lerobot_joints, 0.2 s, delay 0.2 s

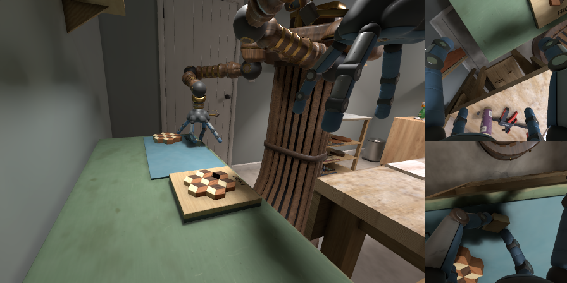R joints 71 87 -110 140 72 -79 48, 433 -280 47, 0 0 -100, 92 39 0, 32, tips 0 -25 179, 146 0 158, 0 26 179, -146 0 157. L joints -19 102 81 96 -103 -98 12, 633 527 335, 0 0 -100, 0 -100 0, 195, tips 0 110 179, 110 0 179, 0 -110 179, -110 0 179. Torso joints 297. Base. Camera 1018 635 377, -58 -76 -30, -80 59 4
{"right_j1.pos": 71.1, "right_j2.pos": 87.2, "right_j3.pos": -110.1, "right_j4.pos": 140.3, "right_j5.pos": 72.3, "right_j6.pos": -79.2, "right_j7.pos": 48.1, "right_grip.pos": 17, "right_thumb_x.pos": 0.0, "right_thumb_y.pos": -25.5, "right_thumb_z.pos": 178.7, "right_index_x.pos": 145.8, "right_index_y.pos": 0.0, "right_index_z.pos": 157.5, "right_middle_x.pos": 0.1, "right_middle_y.pos": 26.4, "right_middle_z.pos": 179.0, "right_ring_x.pos": -146.3, "right_ring_y.pos": 0.0, "right_ring_z.pos": 157.1, "left_j1.pos": -19.1, "left_j2.pos": 102.1, "left_j3.pos": 80.9, "left_j4.pos": 95.6, "left_j5.pos": -103.0, "left_j6.pos": -97.6, "left_j7.pos": 11.7, "left_grip.pos": 100, "left_thumb_x.pos": 0.0, "left_thumb_y.pos": 109.8, "left_thumb_z.pos": 178.8, "left_index_x.pos": 109.8, "left_index_y.pos": 0.0, "left_index_z.pos": 178.8, "left_middle_x.pos": 0.0, "left_middle_y.pos": -109.9, "left_middle_z.pos": 178.8, "left_ring_x.pos": -109.8, "left_ring_y.pos": 0.0, "left_ring_z.pos": 178.8, "t1.pos": 297.3, "forward.pos": 0.0, "left.pos": 0.0, "turn_left.pos": 0.0}

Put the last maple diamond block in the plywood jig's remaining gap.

{"right_j1.pos": 71.1, "right_j2.pos": 87.2, "right_j3.pos": -110.1, "right_j4.pos": 140.3, "right_j5.pos": 72.3, "right_j6.pos": -79.2, "right_j7.pos": 48.1, "right_grip.pos": 6, "right_thumb_x.pos": 0.0, "right_thumb_y.pos": -19.3, "right_thumb_z.pos": 178.7, "right_index_x.pos": 144.8, "right_index_y.pos": 0.0, "right_index_z.pos": 158.5, "right_middle_x.pos": 0.1, "right_middle_y.pos": 19.1, "right_middle_z.pos": 177.1, "right_ring_x.pos": -145.3, "right_ring_y.pos": 0.0, "right_ring_z.pos": 158.1, "left_j1.pos": -19.1, "left_j2.pos": 102.1, "left_j3.pos": 80.9, "left_j4.pos": 95.6, "left_j5.pos": -103.0, "left_j6.pos": -97.6, "left_j7.pos": 11.7, "left_grip.pos": 100, "left_thumb_x.pos": 0.0, "left_thumb_y.pos": 109.8, "left_thumb_z.pos": 178.8, "left_index_x.pos": 109.9, "left_index_y.pos": 0.0, "left_index_z.pos": 178.8, "left_middle_x.pos": 0.0, "left_middle_y.pos": -109.9, "left_middle_z.pos": 178.8, "left_ring_x.pos": -109.9, "left_ring_y.pos": 0.0, "left_ring_z.pos": 178.8, "t1.pos": 297.3, "forward.pos": 0.0, "left.pos": 0.0, "turn_left.pos": 0.0}
